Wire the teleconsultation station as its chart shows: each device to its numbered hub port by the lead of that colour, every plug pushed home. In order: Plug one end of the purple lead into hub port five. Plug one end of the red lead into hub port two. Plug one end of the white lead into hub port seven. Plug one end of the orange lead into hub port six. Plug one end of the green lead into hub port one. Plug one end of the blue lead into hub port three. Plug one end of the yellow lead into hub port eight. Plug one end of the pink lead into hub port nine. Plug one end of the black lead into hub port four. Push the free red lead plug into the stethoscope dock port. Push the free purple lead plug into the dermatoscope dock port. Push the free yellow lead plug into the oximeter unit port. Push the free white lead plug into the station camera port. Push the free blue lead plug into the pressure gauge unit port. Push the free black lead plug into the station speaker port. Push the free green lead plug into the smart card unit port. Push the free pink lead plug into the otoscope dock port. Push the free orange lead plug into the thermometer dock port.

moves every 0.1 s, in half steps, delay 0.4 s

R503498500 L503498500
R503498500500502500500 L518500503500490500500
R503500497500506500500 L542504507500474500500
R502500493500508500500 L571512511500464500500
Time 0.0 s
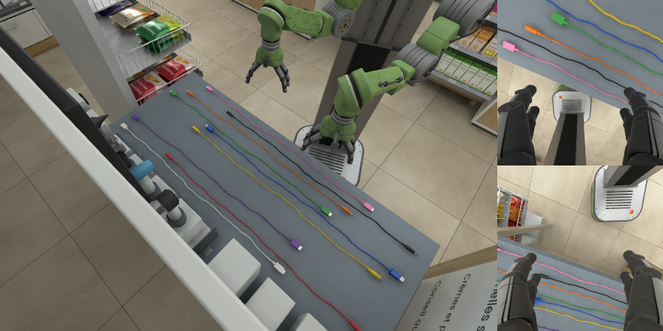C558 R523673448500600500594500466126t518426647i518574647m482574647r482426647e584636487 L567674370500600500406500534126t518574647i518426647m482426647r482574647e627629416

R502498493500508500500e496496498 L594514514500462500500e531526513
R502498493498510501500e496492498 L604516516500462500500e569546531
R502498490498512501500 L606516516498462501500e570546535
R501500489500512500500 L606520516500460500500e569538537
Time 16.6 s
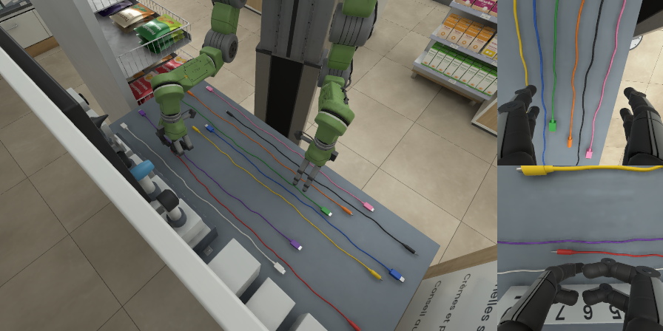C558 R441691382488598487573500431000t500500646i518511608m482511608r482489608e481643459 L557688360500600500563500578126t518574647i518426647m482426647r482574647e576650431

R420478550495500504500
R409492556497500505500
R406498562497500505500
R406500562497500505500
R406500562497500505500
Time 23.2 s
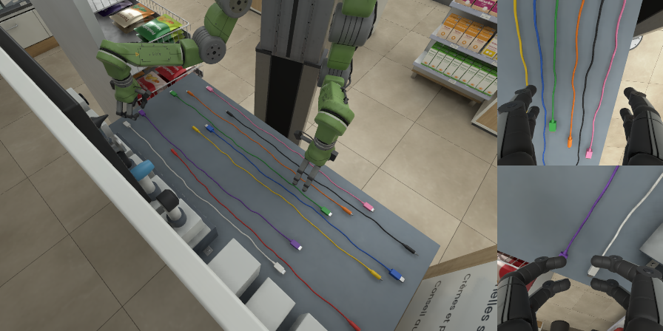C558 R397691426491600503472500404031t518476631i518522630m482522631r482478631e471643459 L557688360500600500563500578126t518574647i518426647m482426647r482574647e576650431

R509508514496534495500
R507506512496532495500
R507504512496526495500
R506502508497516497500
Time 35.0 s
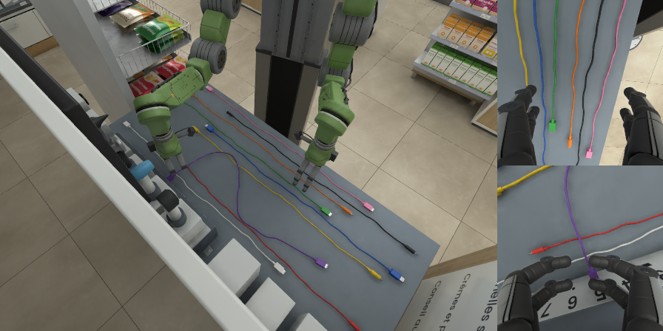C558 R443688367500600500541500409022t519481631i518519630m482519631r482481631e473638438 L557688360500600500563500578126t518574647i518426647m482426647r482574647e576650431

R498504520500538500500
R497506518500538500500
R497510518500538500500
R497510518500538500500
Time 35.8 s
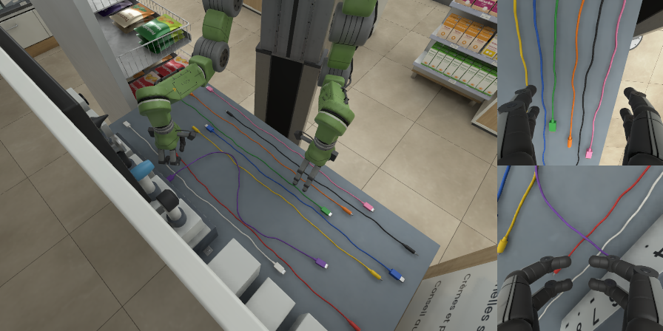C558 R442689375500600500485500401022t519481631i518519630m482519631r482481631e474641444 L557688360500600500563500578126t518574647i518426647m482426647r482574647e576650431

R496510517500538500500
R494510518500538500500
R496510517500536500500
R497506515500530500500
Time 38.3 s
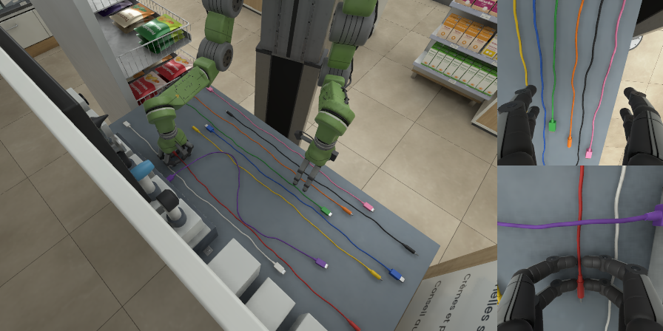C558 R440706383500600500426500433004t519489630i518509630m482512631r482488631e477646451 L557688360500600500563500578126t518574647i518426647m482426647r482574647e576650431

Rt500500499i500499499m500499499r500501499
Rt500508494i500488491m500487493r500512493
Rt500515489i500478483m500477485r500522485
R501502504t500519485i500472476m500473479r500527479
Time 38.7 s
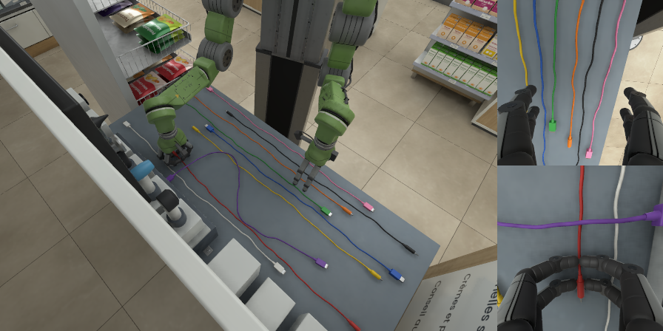C558 R440706383500600499426499433000t519492631i518507631m482513631r482487631e477646451 L557688360500600500563500578126t518574647i518426647m482426647r482574647e576650431

Rm500474480r500526480
hold
R501500504i500473478
R501490504
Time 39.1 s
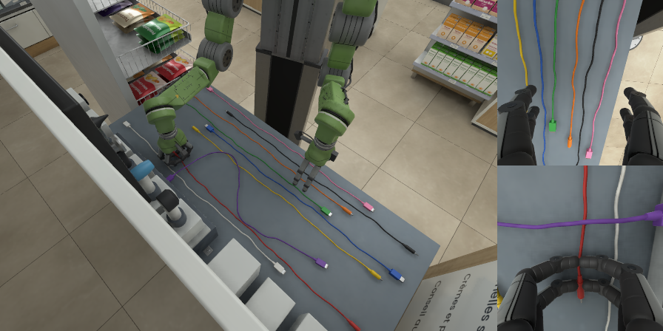C558 R440706383500600500426500433000t519493630i518506630m482510629r482490629e477646451 L557688360500600500563500578126t518574647i518426647m482426647r482574647e576650431

R501478502
R500464500i500472477
R504456499500496500500t500519485r500527480
R514454489500484500500
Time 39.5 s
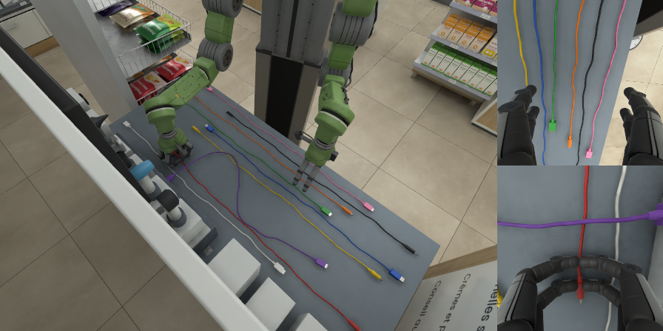C558 R440706383500600500426500433000t519493630i518506630m482510629r482490629e477646451 L557688360500600500563500578126t518574647i518426647m482426647r482574647e576650431

R525458477500472500500
R531460472500464500500i500472476
R533462471502462499500
R535464466502462499500m500473480
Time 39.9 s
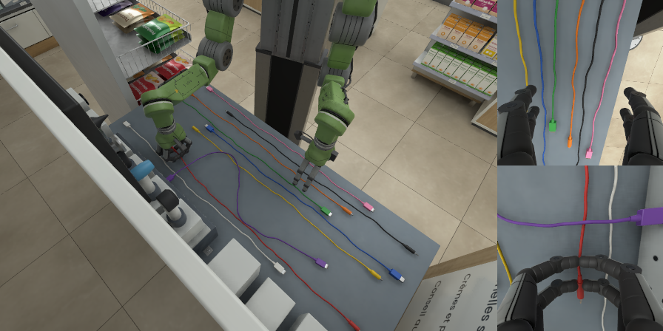C558 R441698383500600500428499431000t519493630i518505630m482510629r482490629e477645451 L557688360500600500563500578126t518574647i518426647m482426647r482574647e576650431

R536470465500462500500
R540484464500462500500
R544494462500462500500
R544498459500462500500t500520484r500528479
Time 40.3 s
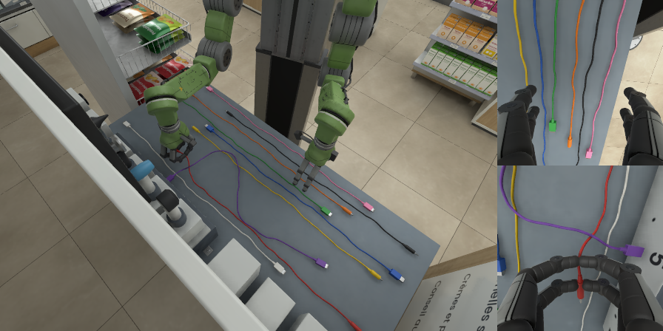C558 R447690376500600500448500415000t519493631i518505630m482510629r482490629e476643447 L557688360500600500563500578126t518574647i518426647m482426647r482574647e576650431

R542500460499462498500
R542500460499462498500
R542498460499462498500m500473479
R544498462499462498500i500471475
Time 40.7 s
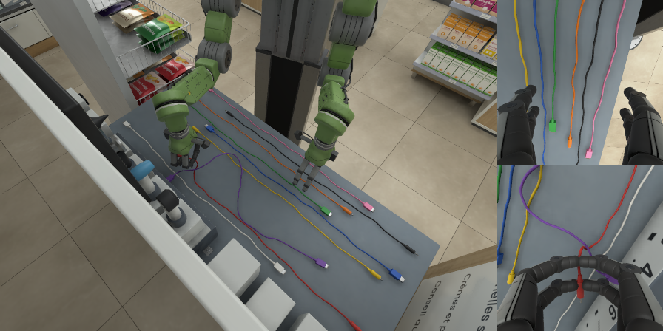C558 R456687368499600500474500403000t519493631i518505630m482509629r482490629e477641441 L557688360500600500563500578126t518574647i518426647m482426647r482574647e576650431

R542498460497462500500
R542498460498462501500
R542500460500462500500
R542506463499462498500
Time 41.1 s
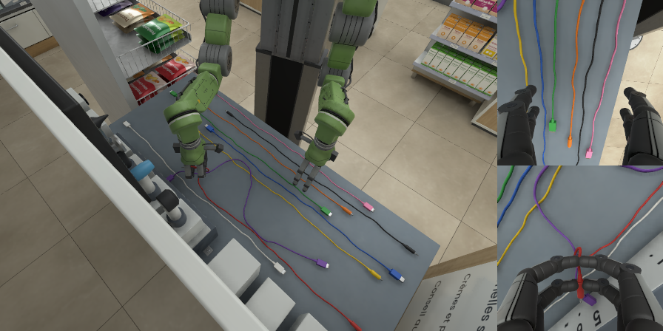C558 R465687359500600500502500400000t519493631i518505631m482510630r482490630e478639435 L557688360500600500563500578126t518574647i518426647m482426647r482574647e576650431

R538514464499462498500
R529524466499462498500
R519528466497462500500
R500530472497462500500
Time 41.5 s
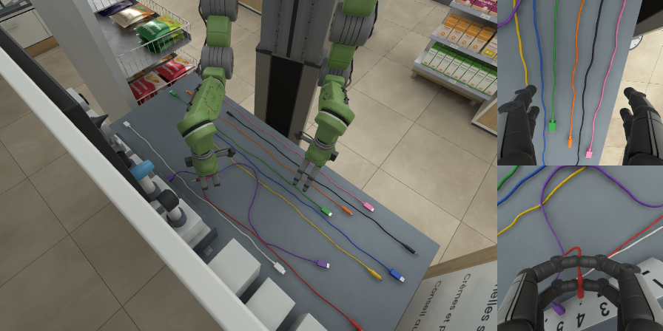C558 R474688350500600500530500405000t519493631i518505631m482510630r482490630e481636428 L557688360500600500563500578126t518574647i518426647m482426647r482574647e576650431

R483530476497462500500
R478526482497470500500
R481520487497478500500
R489510493500488500500
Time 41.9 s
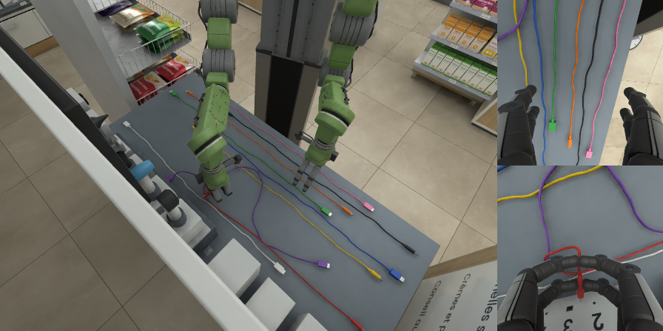C558 R479693343500600500555500417000t519493631i518505631m482510630r482490630e482634421 L557688360500600500563500578126t518574647i518426647m482426647r482574647e576650431

R497502500500496500500
hold
hold
R500498503
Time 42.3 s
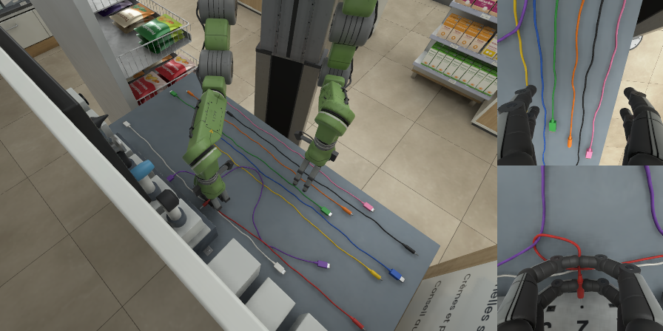C558 R476699339501600500571499430000t519493631i518505631m482510630r482490630e481632416 L557688360500600500563500578126t518574647i518426647m482426647r482574647e576650431

hold
hold
hold
hold
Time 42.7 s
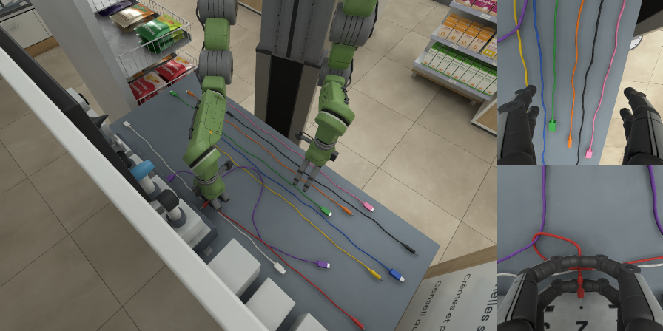C558 R476699339501600500571500430000t519493631i518505631m482510630r482490630e481631416 L557688360500600500563500578126t518574647i518426647m482426647r482574647e576650431

hold
Ri500471474
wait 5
R493498498500498500500
R488498492501496502500
R488498492
R491500495
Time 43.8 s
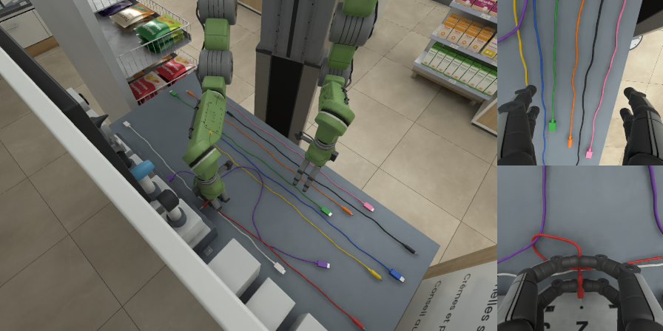C558 R475699339500600500571500430000t519493631i518505631m482510630r482490630e481631416 L557688360500600500563500578126t518574647i518426647m482426647r482574647e576650431

R492500496
R495498497
R496498498
hold
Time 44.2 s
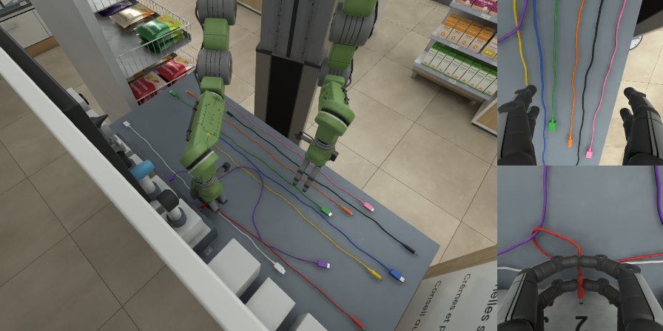C558 R473699337500600500573500431000t519493631i518505631m482510630r482490630e480630414 L557688360500600500563500578126t518574647i518426647m482426647r482574647e576650431

hold
hold
R489496493
R484496487
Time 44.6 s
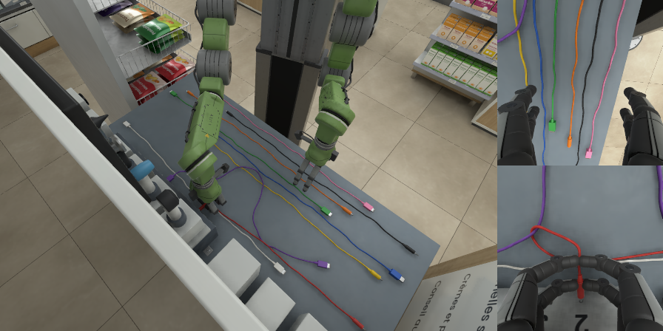C558 R473699336500600501573501431000t519493631i518505631m482510630r482490630e480629412 L557688360500600500563500578126t518574647i518426647m482426647r482574647e576650431

R483494486
R484494487
R484494487
R484494487
R490496490497500500500
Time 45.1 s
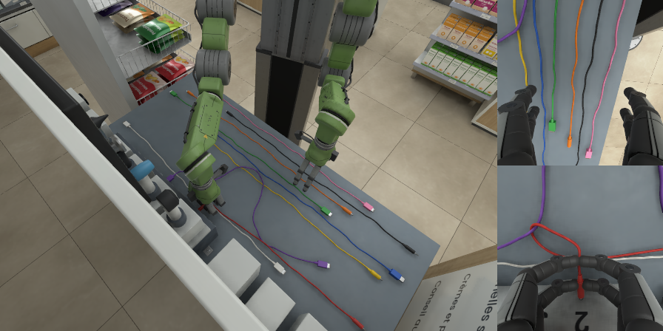C558 R472699335500600501573501431000t519493631i518505631m482510630r482490630e479628411 L557688360500600500563500578126t518574647i518426647m482426647r482574647e576650431

hold
hold
hold
R496496498
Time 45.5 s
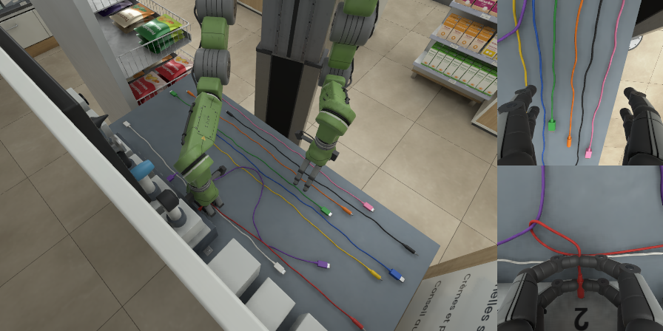C558 R471699334500600501573501431000t519493631i518505631m482510630r482490630e478626409 L558688360500600500563500578126t518574647i518426647m482426647r482574647e576650431

R501498504
R502498506
hold
hold
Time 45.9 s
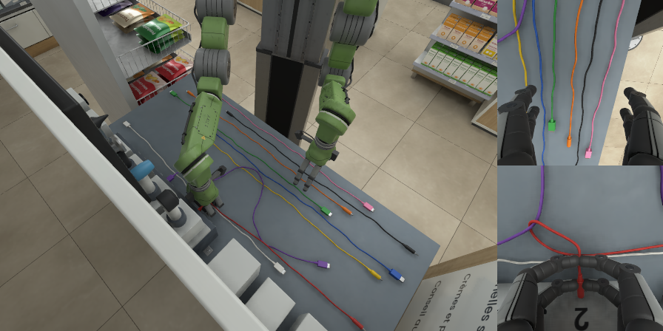C558 R471699334500600500573500431000t519493631i518505631m482510630r482490630e478627410 L558688360500600500563500578126t518574647i518426647m482426647r482574647e576650431

hold
hold
R500498503
Rt499514488i500479482m500479485r500521485
